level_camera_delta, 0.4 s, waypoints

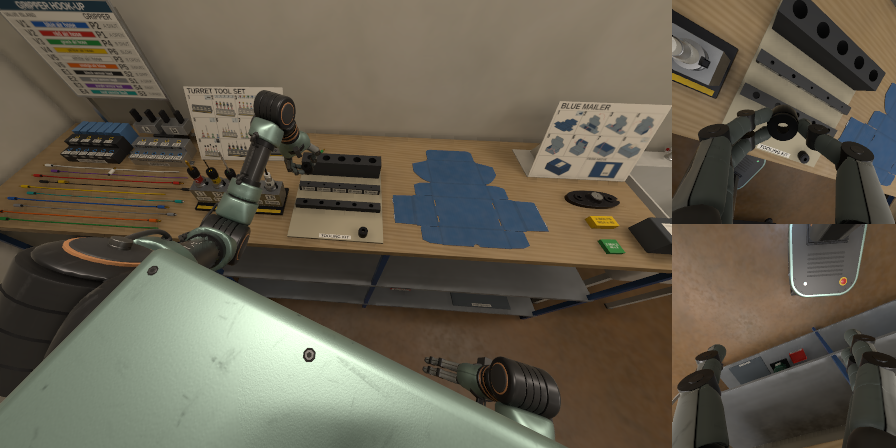R 307 690 -18, 0 100 1, -91 0 42, 126, tips 0 -75 146, 12 74 147, -12 74 147. L -97 505 558, 17 95 27, 90 -26 34, 26, tips 0 22 145, 12 -20 147, -12 -21 146. Base. Head 24 57. Camera 737, 0 84 55, 100 0 0

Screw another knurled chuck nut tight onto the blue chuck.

R500500500500500500500t500500500i500500500m500500500 L364440500497464511486t500475489i500522491m500518493 B500500500 E500500
